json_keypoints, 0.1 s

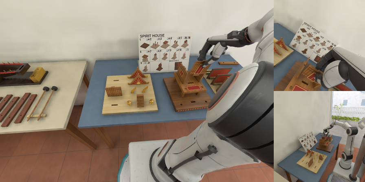R 489 -250 242, 1 11 -99, 100 5 2, 3, tips 21 55 176, 33 79 178, 9 79 177, -14 60 79, -31 59 72. Base. Head -4 51. Camera 17 150 615, 63 -4 -78, -7 -100 0
{"arm": {"points": [487.5, -263.3, 361.7, 477.5, -250.6, 242.2, 500.5, -249.5, 242.6], "thumb": [21.4, 54.8, 175.9], "index": [33.2, 79.0, 177.7], "middle": [8.9, 79.3, 177.2], "ring": [-14.1, 60.4, 79.2], "little": [-31.1, 59.2, 72.0]}, "base": [0.0, 0.0, 0.000], "head": [-0.069, 0.889]}

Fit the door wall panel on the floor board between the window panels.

{"arm": {"points": [486.1, -248.7, 348.7, 478.1, -244.3, 228.6, 498.0, -243.3, 229.0], "thumb": [22.6, 67.8, 171.8], "index": [32.0, 72.4, 175.2], "middle": [8.9, 74.0, 174.9], "ring": [-14.4, 60.8, 78.8], "little": [-30.3, 58.8, 72.8]}, "base": [0.0, -0.1, 0.000]}
